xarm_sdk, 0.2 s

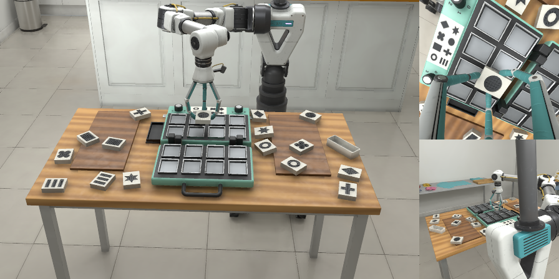R 678 -325 105, 0 0 -100, 100 -2 0, 55, tips 0 -30 197, 32 16 199, -31 17 199. Base. Camera 2240 -231 976, -85 -4 -53, -5 100 0
arm.set_servo_cartesian([677.9, -325.0, 104.5, 179.9, 0.1, 89.1])
arm.set_gripper_position(265)
arm.move_thumb(0.0, -29.7, 197.5)
arm.move_index(31.9, 16.3, 198.8)
arm.move_middle(-31.4, 16.6, 199.0)
base.move(0.0, 0.0, 0.0)

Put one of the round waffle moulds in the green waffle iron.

arm.set_servo_cartesian([695.5, -281.1, 95.2, 179.8, -0.1, 90.0])
arm.set_gripper_position(193)
arm.move_thumb(0.0, -21.8, 195.7)
arm.move_index(10.0, 9.2, 193.8)
arm.move_middle(-9.6, 9.0, 194.0)
base.move(-0.1, 0.0, 0.0)
